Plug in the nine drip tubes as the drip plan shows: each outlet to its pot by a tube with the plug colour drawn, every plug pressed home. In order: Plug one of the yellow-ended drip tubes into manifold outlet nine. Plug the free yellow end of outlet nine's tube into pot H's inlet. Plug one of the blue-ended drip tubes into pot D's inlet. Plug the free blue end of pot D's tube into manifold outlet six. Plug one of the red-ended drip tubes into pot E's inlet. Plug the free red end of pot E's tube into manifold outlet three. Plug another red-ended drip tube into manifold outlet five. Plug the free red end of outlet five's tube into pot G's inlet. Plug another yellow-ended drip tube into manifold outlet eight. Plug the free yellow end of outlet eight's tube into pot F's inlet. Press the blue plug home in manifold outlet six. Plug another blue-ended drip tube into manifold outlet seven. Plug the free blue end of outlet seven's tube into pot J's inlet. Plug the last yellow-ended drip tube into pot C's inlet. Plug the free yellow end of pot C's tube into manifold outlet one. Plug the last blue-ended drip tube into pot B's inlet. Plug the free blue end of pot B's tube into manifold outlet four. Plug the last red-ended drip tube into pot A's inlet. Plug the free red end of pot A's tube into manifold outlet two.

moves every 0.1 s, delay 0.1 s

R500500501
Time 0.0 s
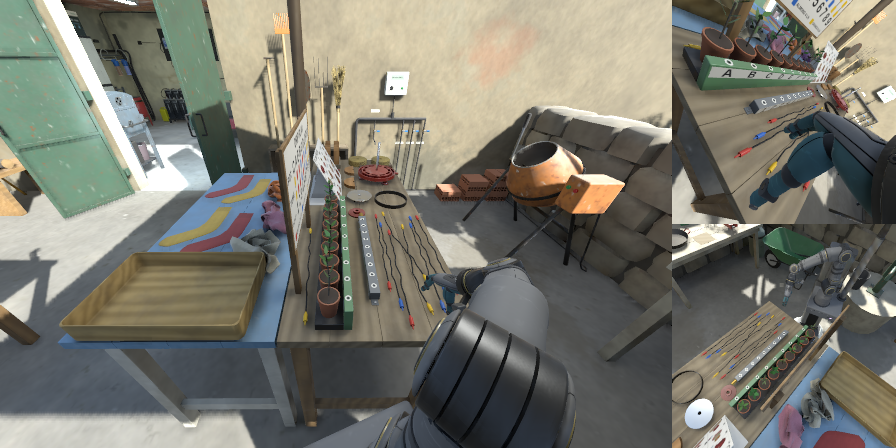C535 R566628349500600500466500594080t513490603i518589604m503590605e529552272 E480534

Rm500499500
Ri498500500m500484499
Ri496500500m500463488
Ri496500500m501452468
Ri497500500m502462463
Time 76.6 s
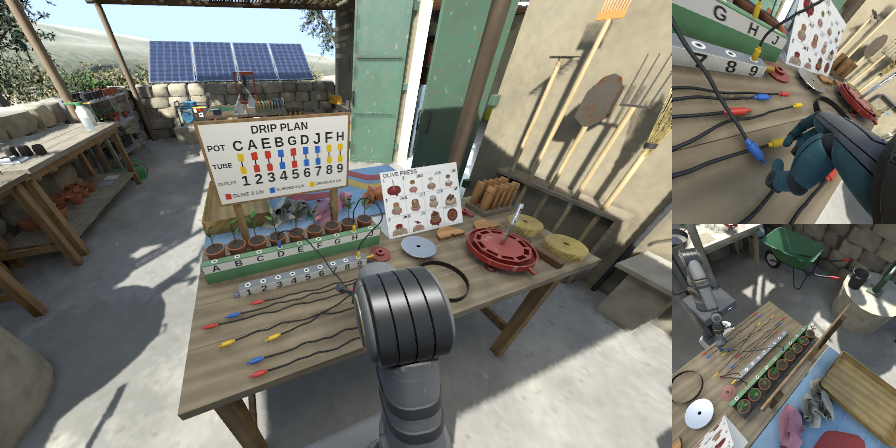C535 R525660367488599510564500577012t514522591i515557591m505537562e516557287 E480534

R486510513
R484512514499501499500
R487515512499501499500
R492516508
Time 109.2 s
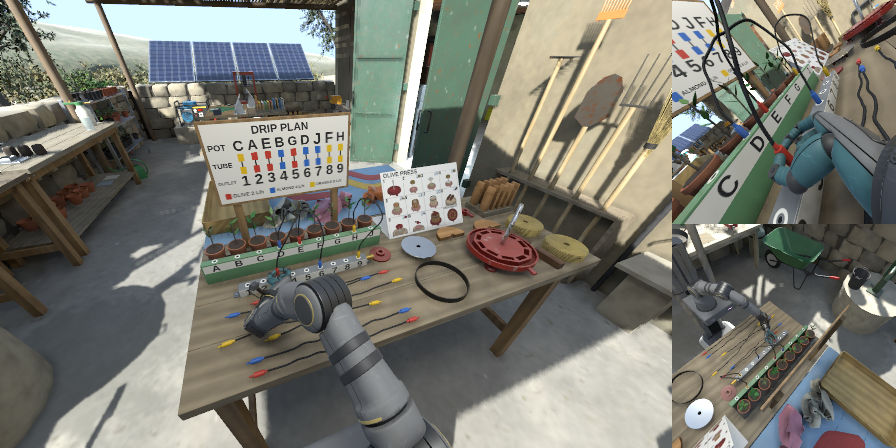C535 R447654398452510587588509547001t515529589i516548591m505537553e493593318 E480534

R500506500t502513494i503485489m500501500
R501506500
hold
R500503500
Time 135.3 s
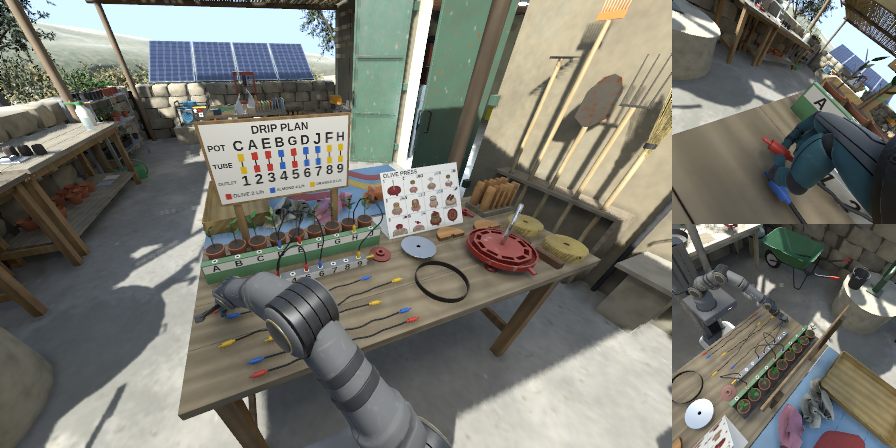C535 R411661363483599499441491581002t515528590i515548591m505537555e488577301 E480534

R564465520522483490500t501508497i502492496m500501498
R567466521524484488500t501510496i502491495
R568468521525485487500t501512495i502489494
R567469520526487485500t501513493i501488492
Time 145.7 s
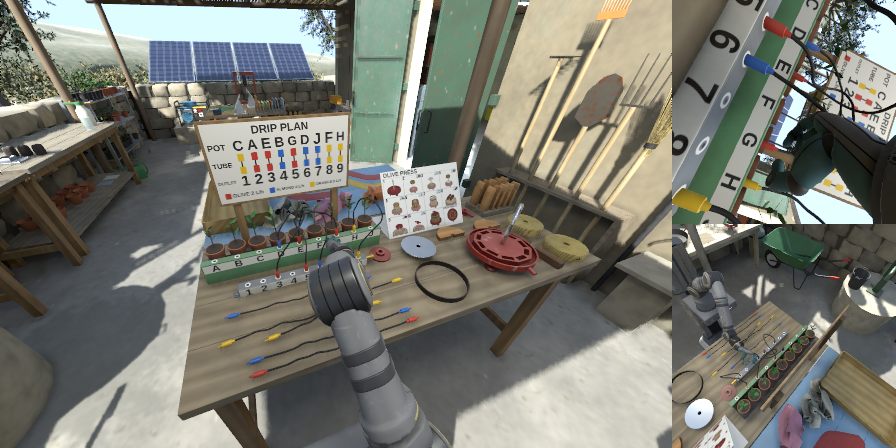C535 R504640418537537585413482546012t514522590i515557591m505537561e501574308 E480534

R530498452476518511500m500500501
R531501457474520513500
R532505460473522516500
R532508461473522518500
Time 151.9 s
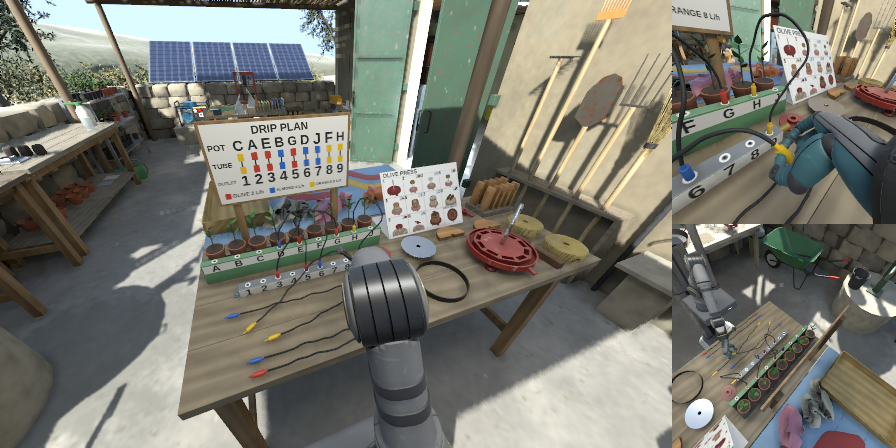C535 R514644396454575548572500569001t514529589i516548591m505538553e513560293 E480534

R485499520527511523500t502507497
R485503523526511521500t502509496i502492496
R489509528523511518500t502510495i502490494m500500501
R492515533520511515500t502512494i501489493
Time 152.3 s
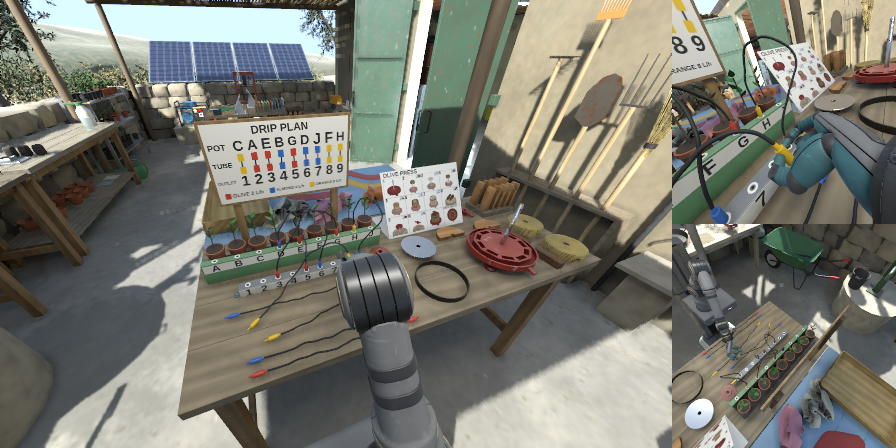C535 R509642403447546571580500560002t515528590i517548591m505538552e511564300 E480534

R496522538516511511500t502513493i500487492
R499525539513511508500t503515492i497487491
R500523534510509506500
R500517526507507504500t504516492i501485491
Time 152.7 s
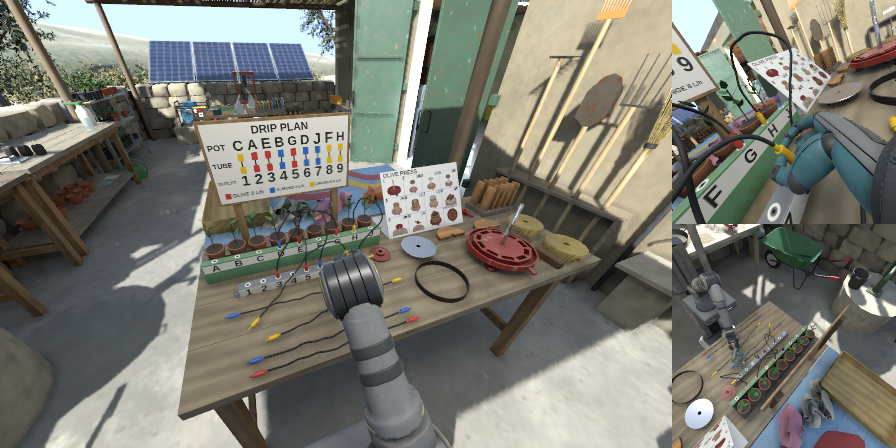C535 R507648415451526583586501551001t514529589i517548591m505538553e505576312 E480534

R500510515t504516492
R500505507502502501500t504514493i502487492
R501502503t503510496i501491495m500500499
Rt503507498i501493497
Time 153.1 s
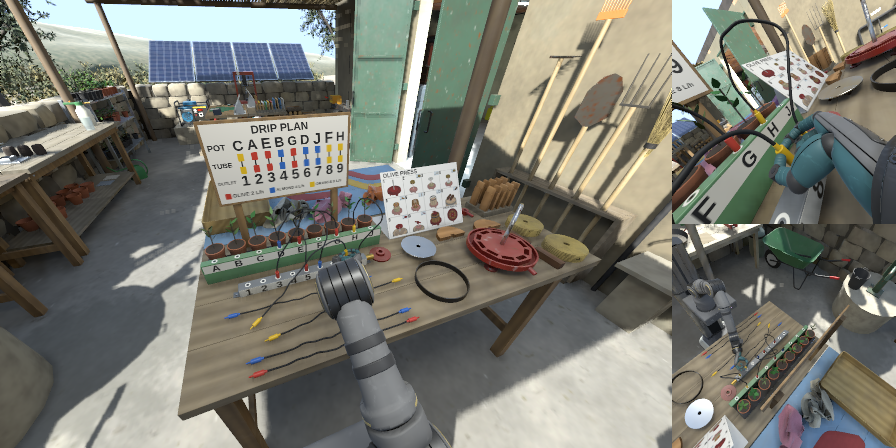C535 R507651420454521586588501547001t515529590i516548591m505538553e503583318 E480534

hold
hold
Rt502508496i501493496
hold
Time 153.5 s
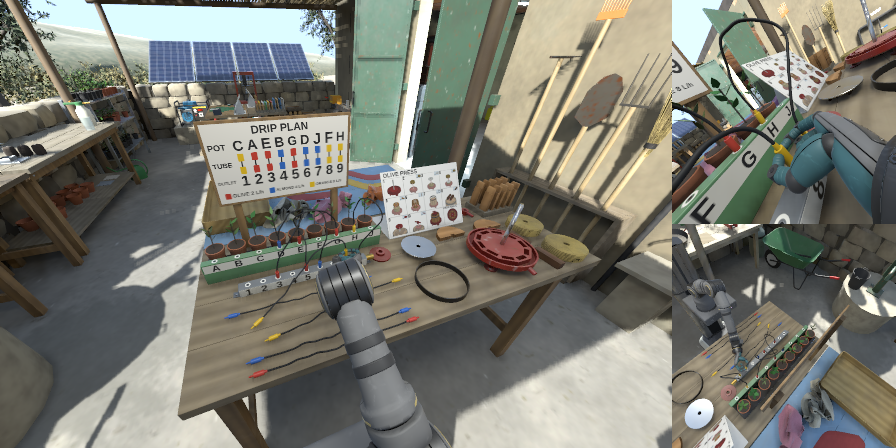C535 R508652420454521587589500547002t516528591i516548592m505538552e503584318 E480534

hold
hold
hold
hold
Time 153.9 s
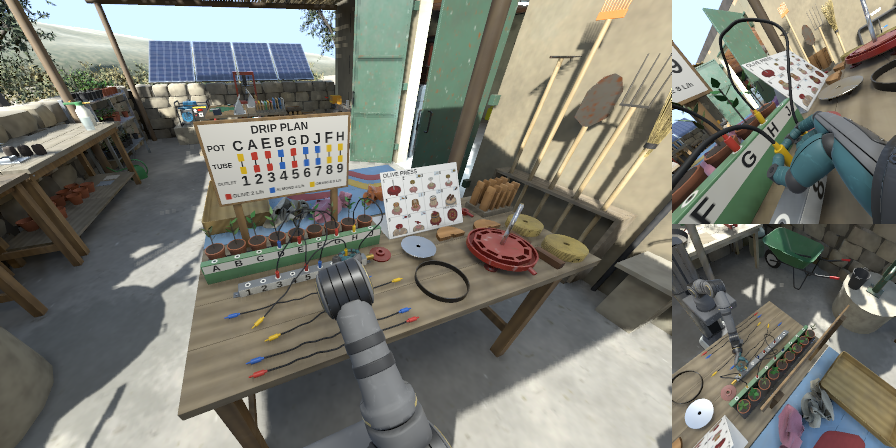C535 R508652420454521587588500547002t516528590i516548591m505538552e503584318 E480534

hold
R500501499501500502500
R501503499503500505500
R501506498504500507500
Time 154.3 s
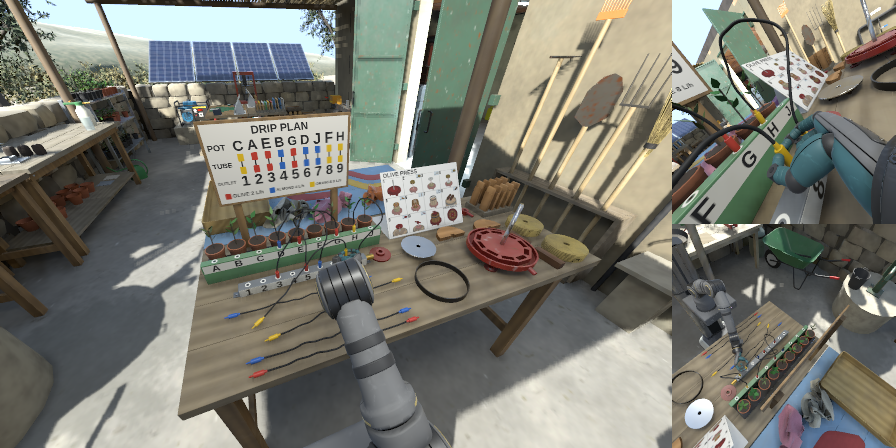C535 R508652420454520587588501547002t516528590i516548591m505538552e503584318 E480534

R501507499504500506500
R501508499503500504500
R500508500
R500508500
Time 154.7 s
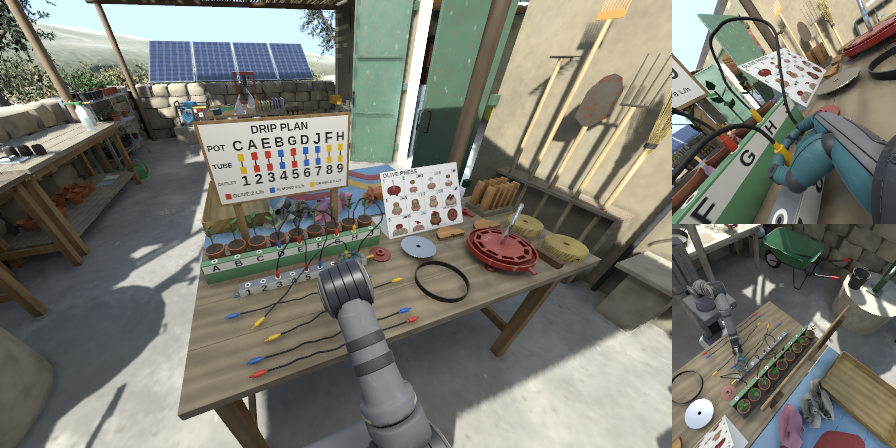C535 R508654420453514587588504547002t516528590i516548591m505538552e503586319 E480534

R500508500
R501507500500500501500
Ri501492496m500500501
Rt501510495i502491495
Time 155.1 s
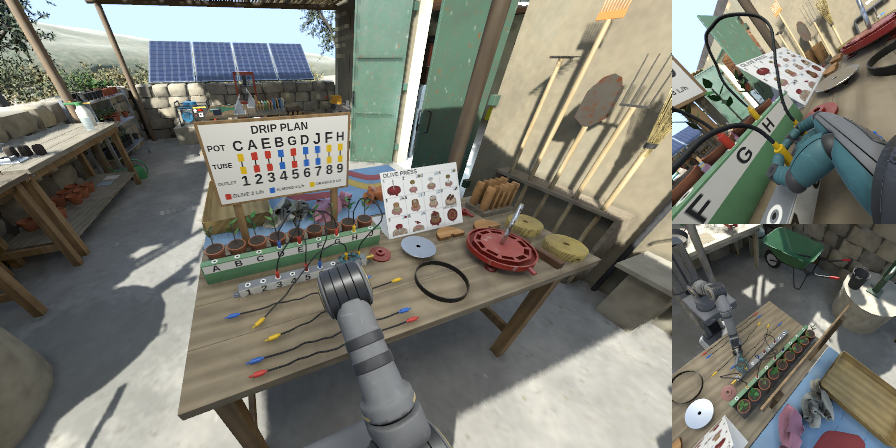C535 R508656420453513587588505547002t516528590i516548591m505538552e503588321 E480534

Rt501512494i502489494
Rt501514493i502488493
Rt501515492i501486491
Rt501516491i501485490
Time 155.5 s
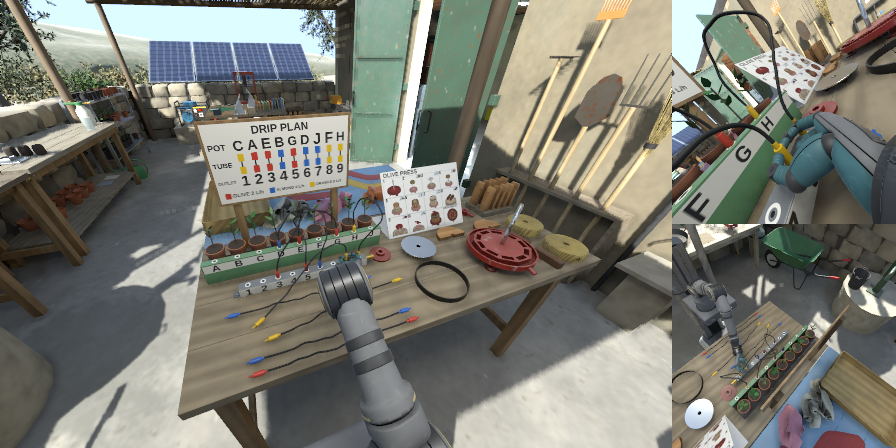C535 R508656420453513587588505547002t516529590i517548591m505538553e503588321 E480534

Rt502516491
R500503501
R500505501
R500507500
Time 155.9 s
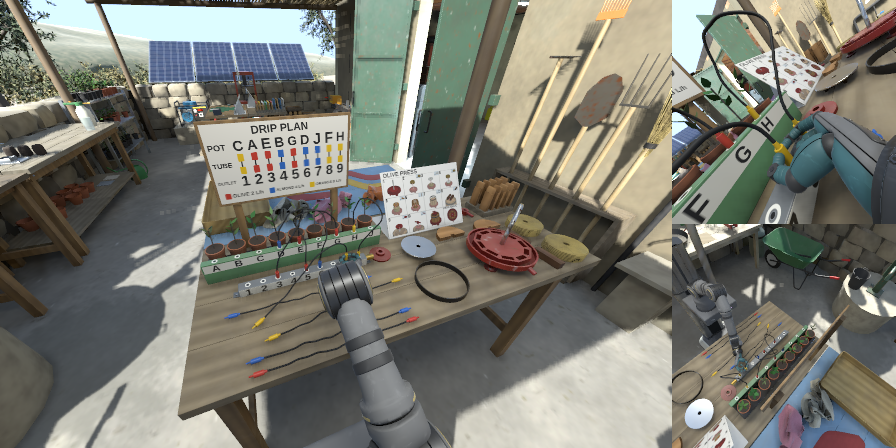C535 R508656420453513587588505547001t516529590i516548591m505538553e503588321 E480534

R500509500
R500510500
R500512500
R500513500
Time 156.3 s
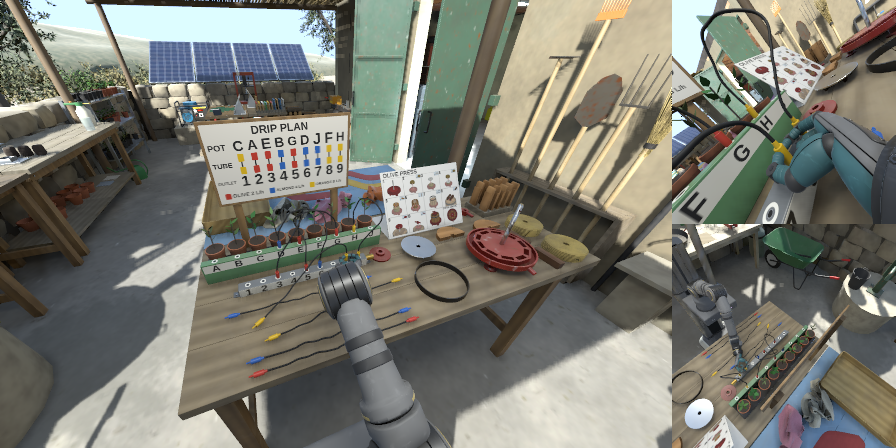C535 R508658420453513587588505547001t517529590i516548591m505538553e503589322 E480534

R500511500
R500511500
Rt500516491
hold
hold
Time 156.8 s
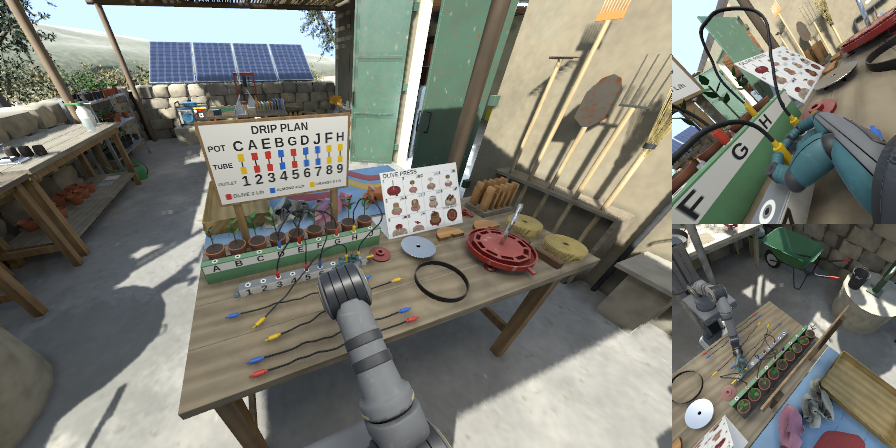C535 R508658421453512587588504547001t518529590i516548591m505538553e503591323 E480534

R500509500t499510495i501490495
R500507500t500502499i500498499
R500505500t500499500i501500500
R500504499t500499500i500501500
R502503496t499498500i500502500
R503501491t500498500i500502500
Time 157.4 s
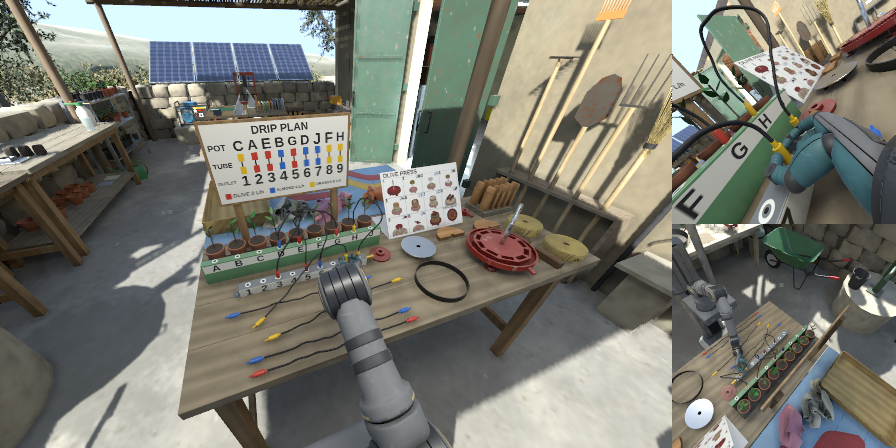C535 R508658420453513587588504547004t518527590i516549592m505538553e503590322 E480534

R504494480498498499500t498495500i499507499m500499502
R504485469497495498500t497495500m500500504
R497472459495489495500t497498500i499505500m500499507
R487464453493483492500m500499507
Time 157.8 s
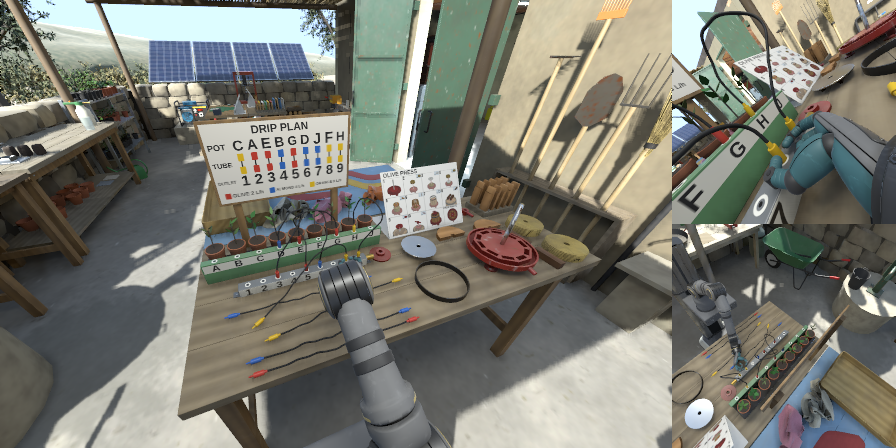C535 R509657415452515586587504548011t517523590i515555591m505537555e504586320 E480534

R473465449492476489500i500500501m500500505
R462471448492470486500m500500503
R454478449493464485500e515463459
R449482451494461484500e516470463
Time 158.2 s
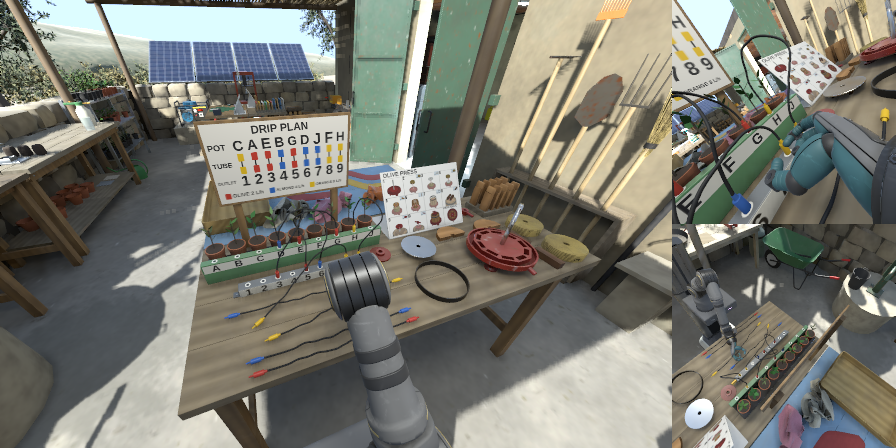C535 R502647400437527573576500566011t515523590i515557592m505537561e508571308 E480534

R446486453495460483500e515476467
R446489455496460482500e514481472
R448494461498460481500
R451500467499461479500
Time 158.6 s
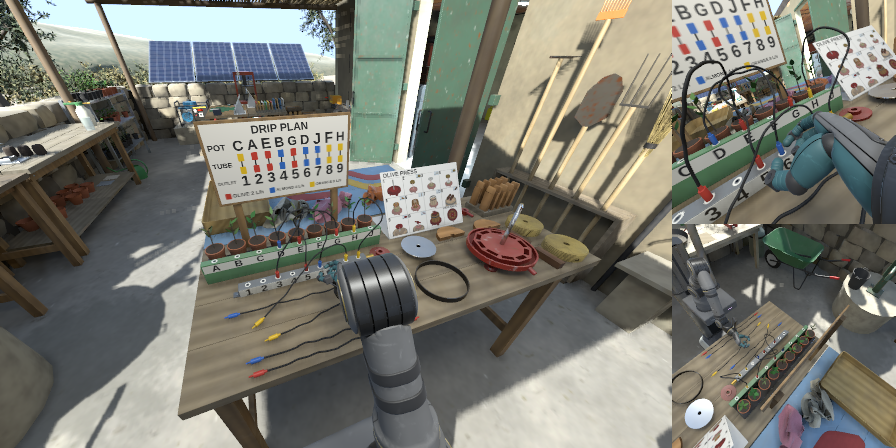C535 R485643384420543541543494590011t515523590i515556592m505537562e512562297 E480534

R455506474501463477500
R457510479503465476500
R459512483504466476500
R460513484505466475500
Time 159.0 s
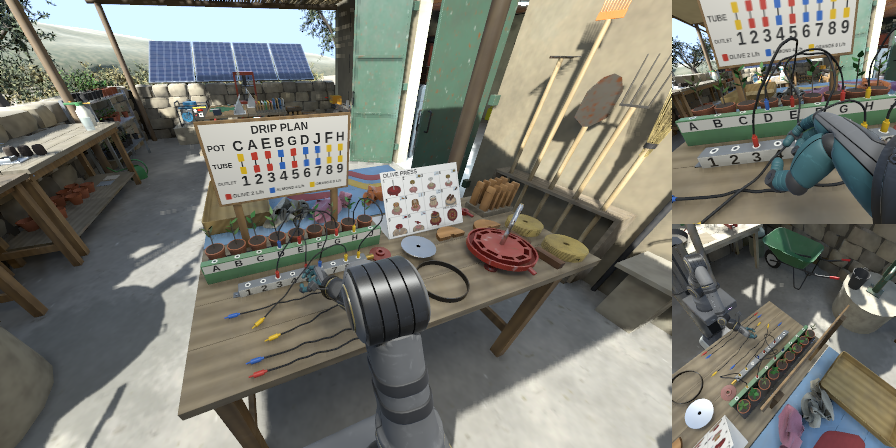C535 R470644374422562509502489599011t515523590i515556592m505537562e513561294 E480534

R461513485506467475500
R462513485508468475500
R463515485509468475500
R464519486509468475500
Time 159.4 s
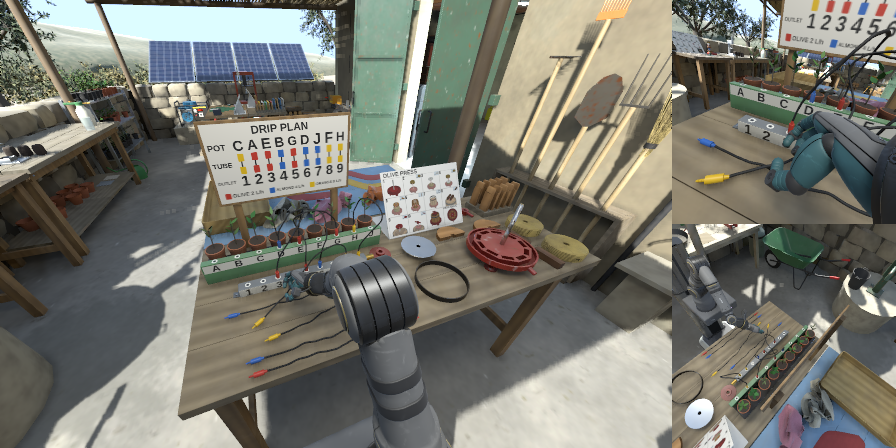C535 R458649368442581489464487592011t515523590i515556592m505537562e510562296 E480534

R466525486509470474500
R469529487508472475500
R475526490507477479500
R482521493506482484500
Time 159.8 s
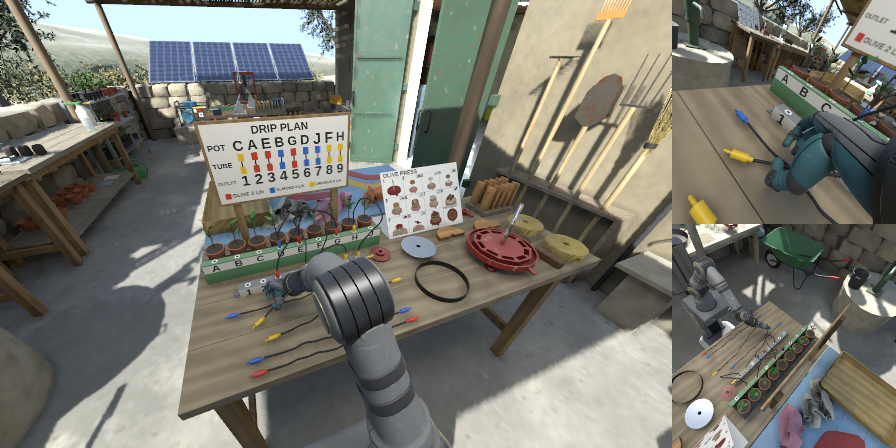C535 R448657363471594482433494574011t515523590i515556592m505537562e503566298 E480534

R489513496
hold
hold
hold
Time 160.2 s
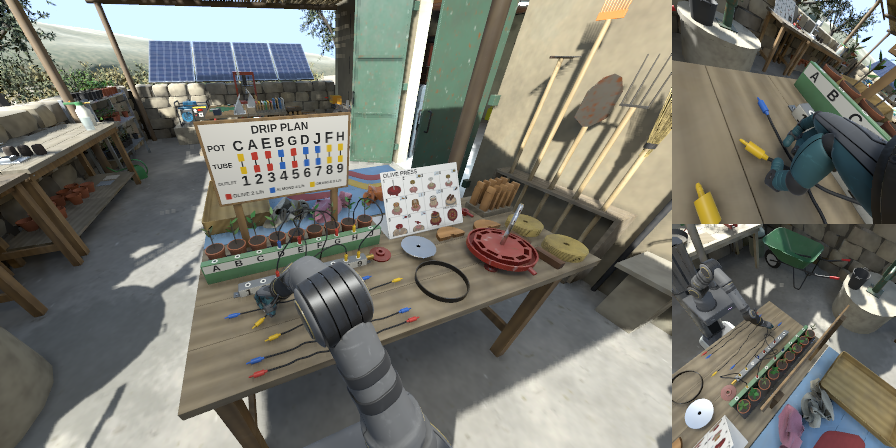C535 R444662361487598484422500563011t515523590i515556592m505537562e498569299 E480534

hold
R497505495500498500500
R494510490500497500500
R492516488500497500500
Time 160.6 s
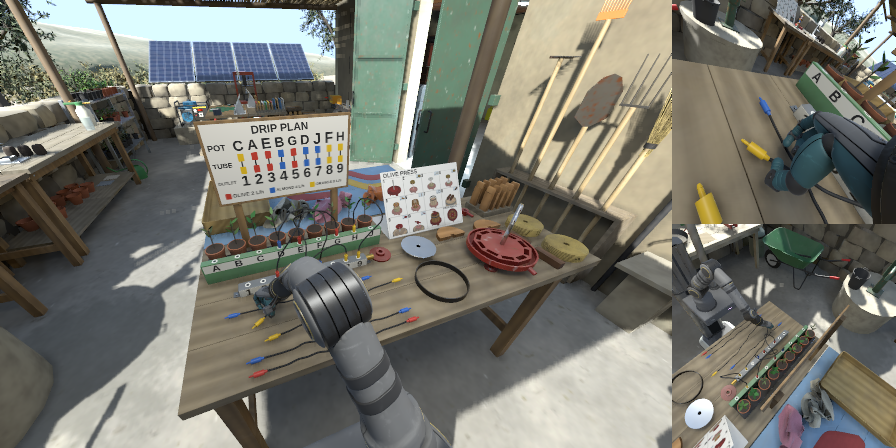C535 R443663361488598484422500562011t515523590i515556592m505537562e498569299 E480534

R492519489
R495519493
R497516495500499500500
R499511497
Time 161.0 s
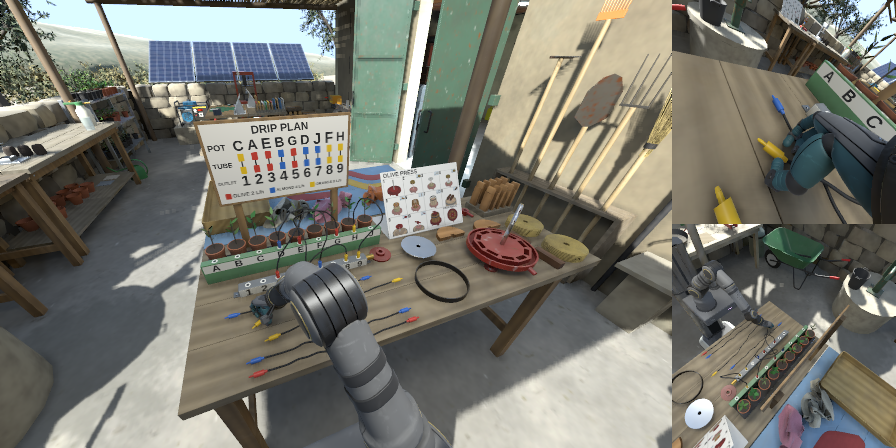C535 R441669358488598484420500560011t515523590i515556592m505537562e497570300 E480534

hold
R500502500
hold
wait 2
Ri499500500
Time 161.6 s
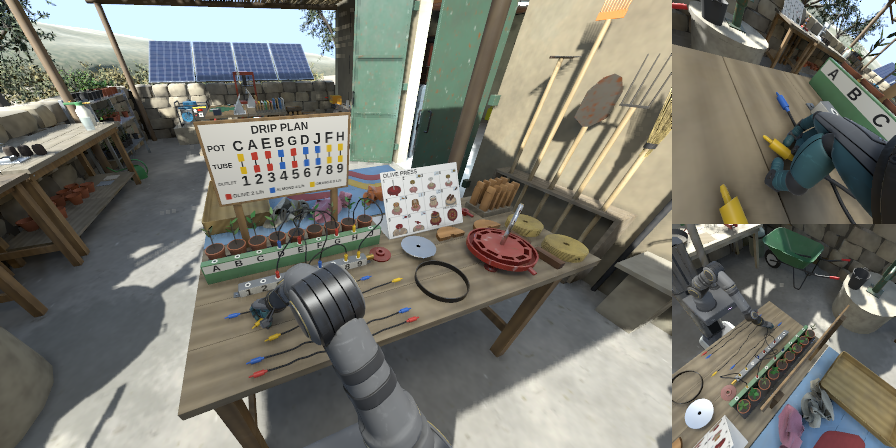C535 R441671357488598484420500560011t515523590i515556592m505537562e496572301 E480534

Rt500505500i500495500
hold
R501501500
Ri501495500
Ri501495500
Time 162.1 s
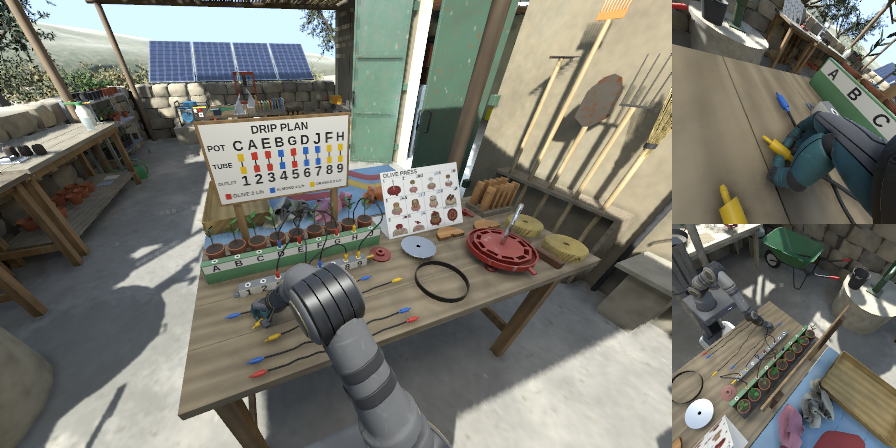C535 R441671357488598484420500560004t515527590i515552592m505537562e496572301 E480534

Rt500501500i500497500
Rt500502498i500496497m500500499
Rt501509495i502491494m500500497
Rt502514492i503486491
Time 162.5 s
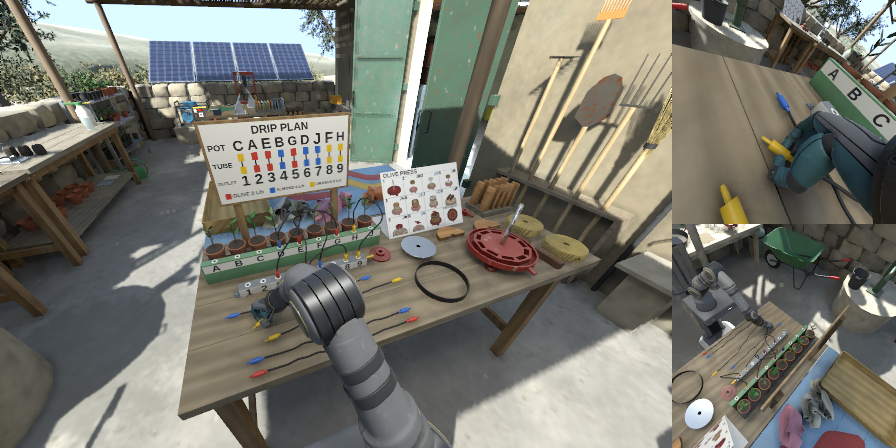C535 R441671357488598484420500560003t515528590i515549591m505537562e496572301 E480534

Rm500500497
R500496501501499501500t501511495i501489495m500500497
R500491500502498502500t501506498i501494498
R502481501504497503500i500494498m500500497
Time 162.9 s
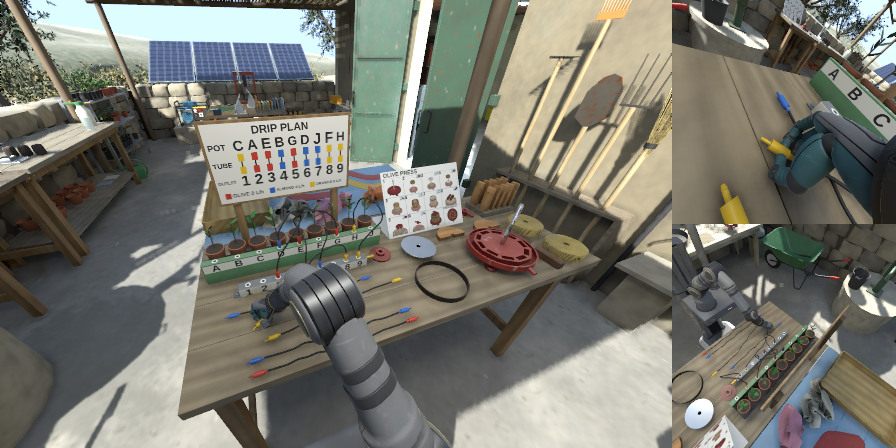C535 R441671357488598484420500559001t515529589i518548591m505537558e496572301 E480534

R505470502507495505500
R514461507511494507500m501500498
R527455514516494508500m501500498
R541454521520495508500
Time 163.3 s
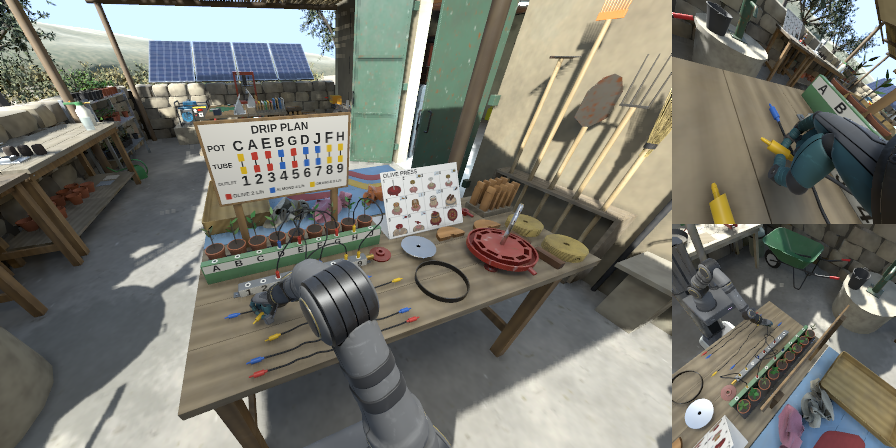C535 R443662358483598491417491555001t515528589i516548592m505537555e500568299 E480534

R552454527524496507500
R558456531527498506500i501493496m500501499
R562457533530500505500t501509497i501491495
R562460535531502503500t502510496i502490494m500501499
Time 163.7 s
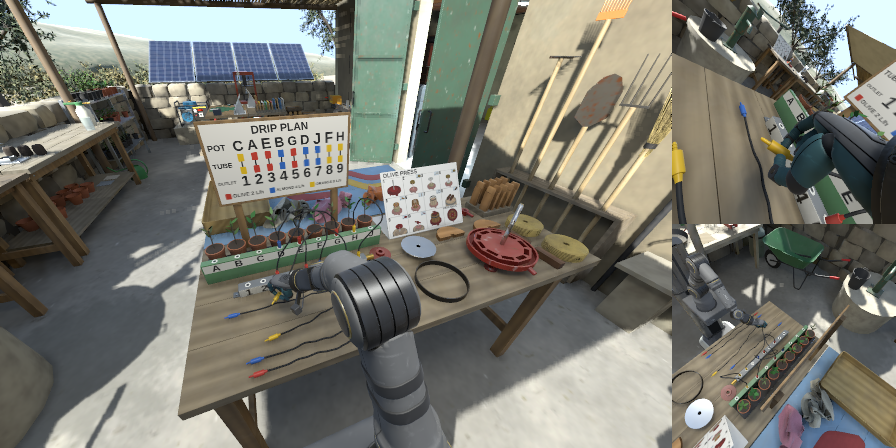C535 R458648367475596515416471547002t515528589i516548592m506537554e510561294 E480534

R561464536532503500500t502509496
R558472538532504496500t502510495
R555481540531504492500t502506498i496493496
R552488542530504488500i494494496
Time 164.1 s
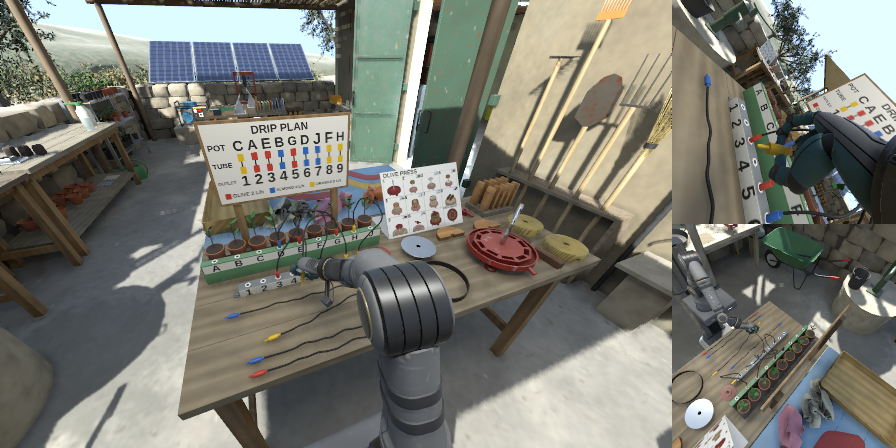C535 R476637379476585547418457536000t514529589i523547591m506538553e517558290 E480534

R549493542530504485500t504507497i495492495e496506515
R548495541529505483500t503509495i498490493
R546496540528505480500t503511494i501489493
R542497540528504479500t502513493i501488492
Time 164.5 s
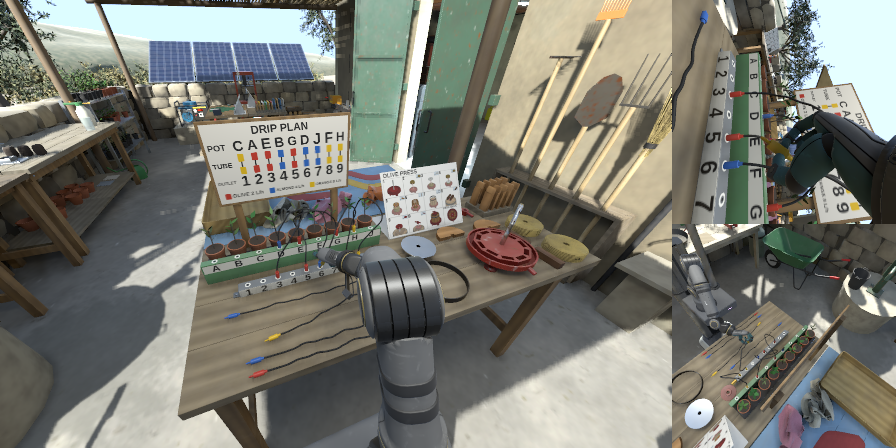C535 R492634393490568572413460527002t516528590i516548591m506538553e517560294 E480534

R535499540527502477500t502514492i503487492
R523501540526498477500t502515492
R507503540525493478500t502516492i503485491
R493504540524488479500
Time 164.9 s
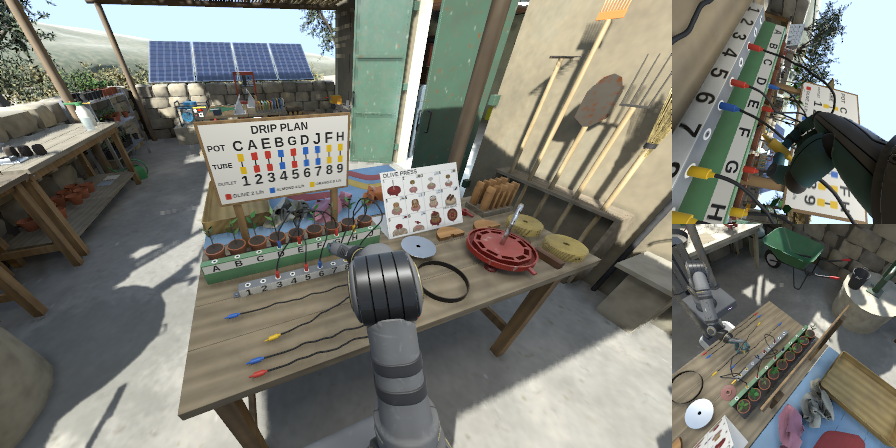C535 R502633406505545589405475518001t517529589i515548591m506538553e515564301 E480534

R482505540524484481500
R476506538522483483500
R473507537519485487500
R471507535514489491500t500515492
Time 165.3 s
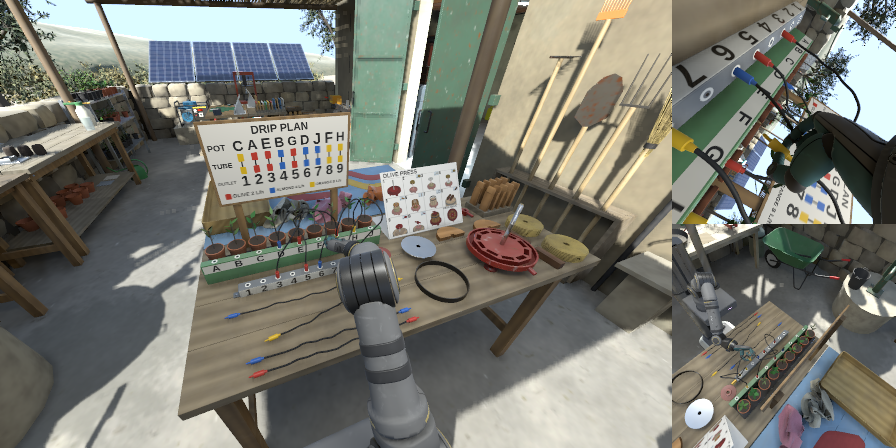C535 R497633419497522598400493498001t517529589i515548591m506538553e512573312 E480534

R470506533508493495500
R470505531
R471504529
R474503526
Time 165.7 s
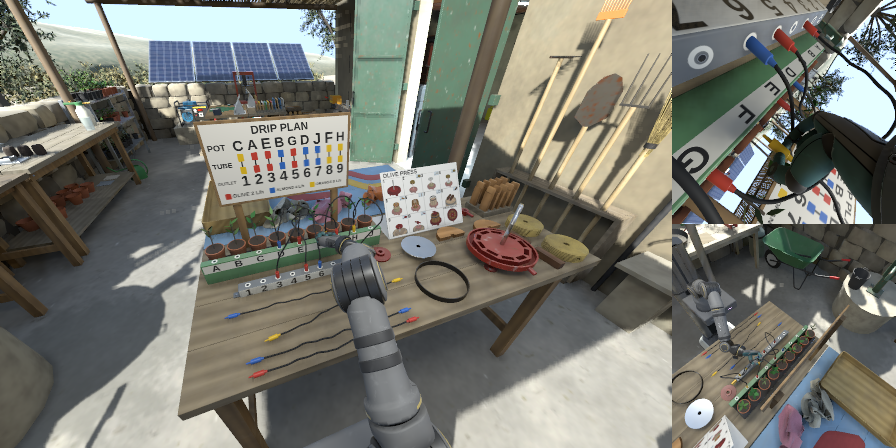C535 R488635429490513599401500490001t516529589i515548591m506538553e509583320 E480534

R479503520
R486502513
R493501507t500514493i503485491
Rt499509496i502489494m500500499
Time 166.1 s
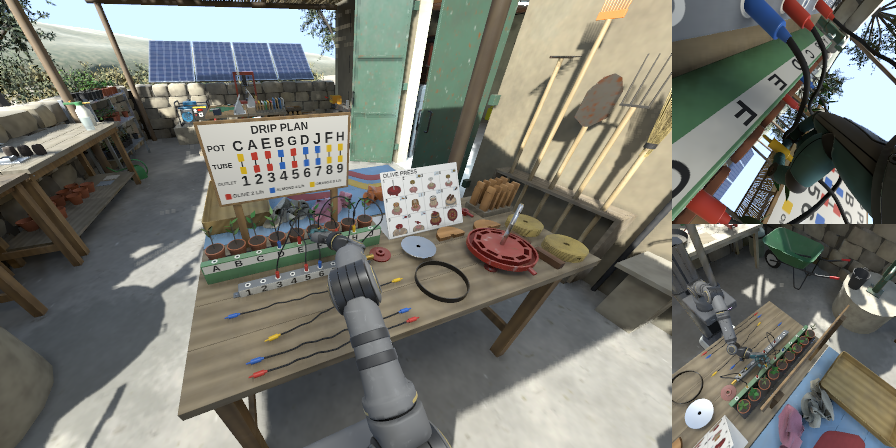C535 R481636435490513599401500490001t516529589i515548591m506538553e508590323 E480534

Rt499506497i501492496
hold
R500499500t501507497
Ri502492496
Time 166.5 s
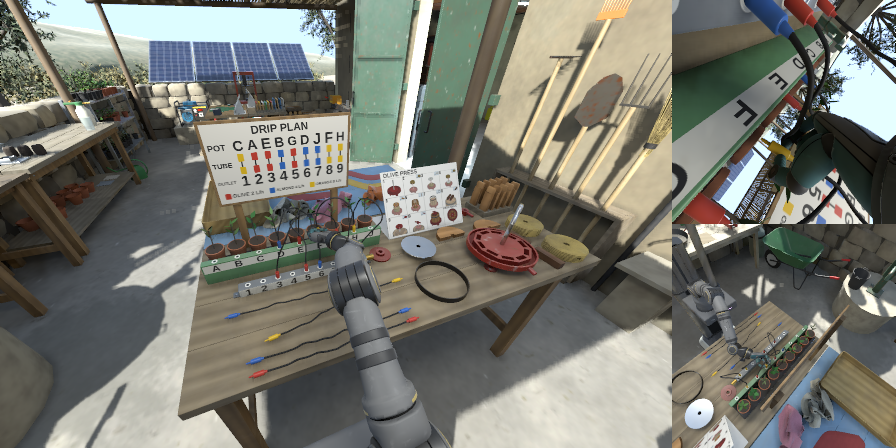C535 R481636436490513599401500490002t514528590i515548592m506538552e508591324 E480534

hold
hold
R500501500497500503500
R500502500493500505500
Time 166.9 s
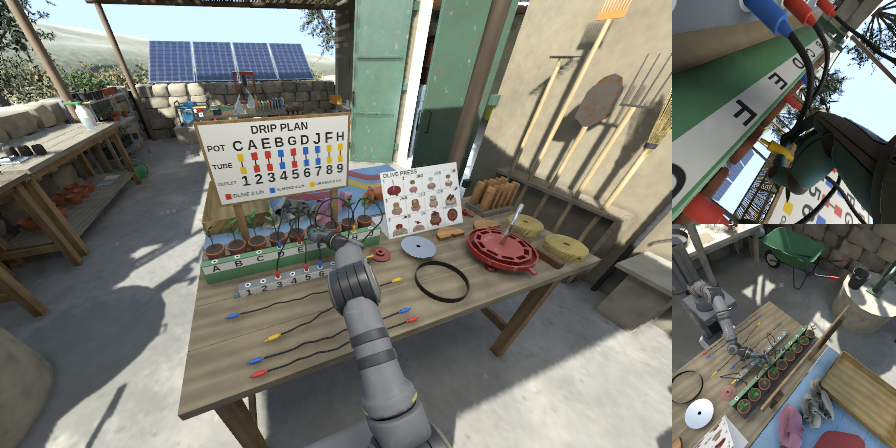C535 R481636436490513599401500490002t514528590i516548592m506538552e508590324 E480534

R501503500490500507500
R501503499489500508500
R501503499492500506500
R501502500495500504500
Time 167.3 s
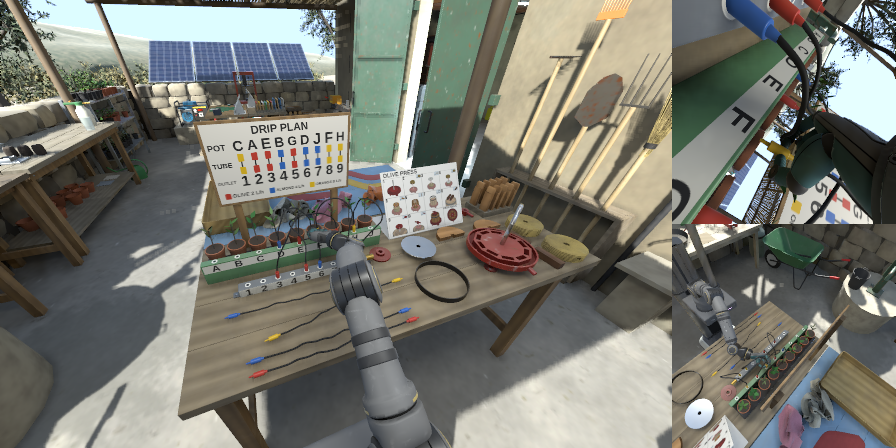C535 R481637436488522597401492490002t514528590i516548592m506538552e509591324 E480534

hold
hold
R500499500
hold
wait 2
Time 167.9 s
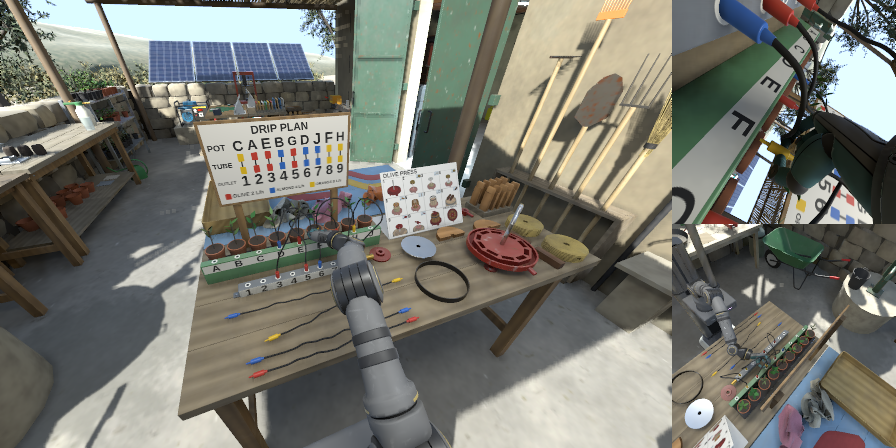C535 R481638436488524596401489490002t514528590i516548592m506538552e509591324 E480534

hold
R500500499
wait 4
R501500501499500499500
R501501501498500499500
R502503501497500498500
R501504501
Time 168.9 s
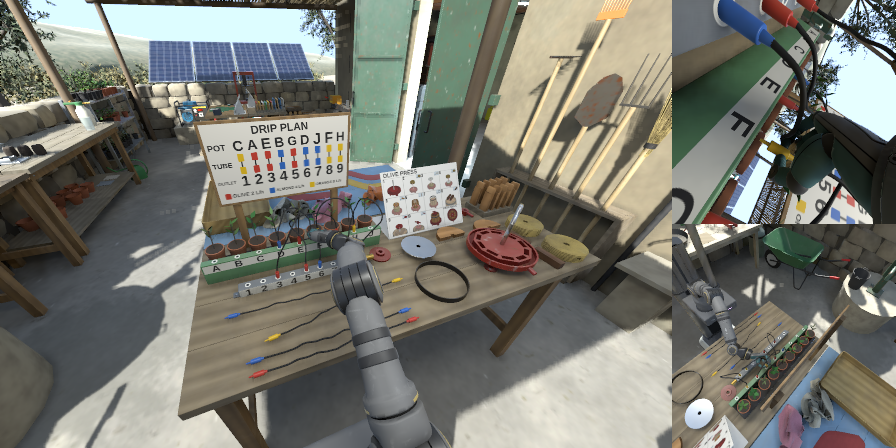C535 R481638436488525596401489490002t514528590i516548592m506538552e509591324 E480534

R501505500
R500506500
R500506500
R501506500
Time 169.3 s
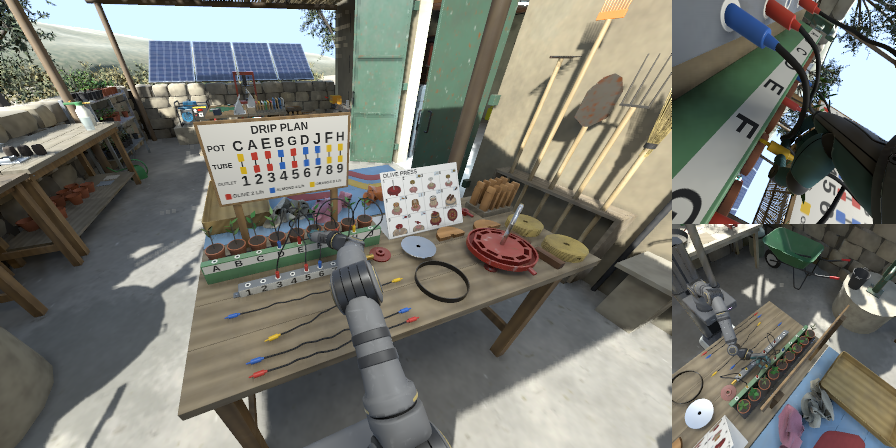C535 R481639436488527596401490491002t514528590i516548592m506538552e509591324 E480534

R501506500
Rt501508497i501491495
Rt502510496i501489494m500500501
Rt502512495i501488493
